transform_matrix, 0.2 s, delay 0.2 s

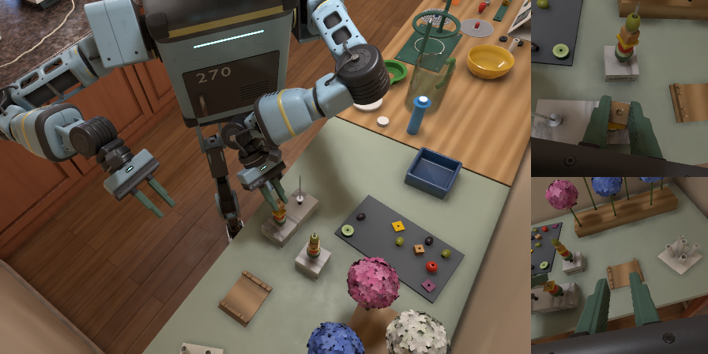R 449 -242 291, 67 46 -58, 57 -82 0, 24. L 434 17 154, 60 25 -76, 39 -92 0, 21. Base. Camera 941 -107 972, -59 11 -80, 28 96 -7
right matrix: 0.477 0.567 0.672 0.449 0.325 -0.824 0.465 -0.242 0.817 -0.003 -0.577 0.291; gripper: 0.024
left matrix: 0.703 0.388 0.596 0.434 0.293 -0.922 0.254 0.017 0.648 -0.005 -0.762 0.154; gripper: 0.021
base: 0.000 0.000 0.000

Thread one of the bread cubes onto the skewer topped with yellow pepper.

right matrix: 0.476 0.567 0.672 0.449 0.325 -0.824 0.465 -0.242 0.817 -0.003 -0.577 0.291
left matrix: 0.703 0.386 0.597 0.433 0.292 -0.922 0.253 0.017 0.648 -0.004 -0.762 0.133; gripper: 0.033
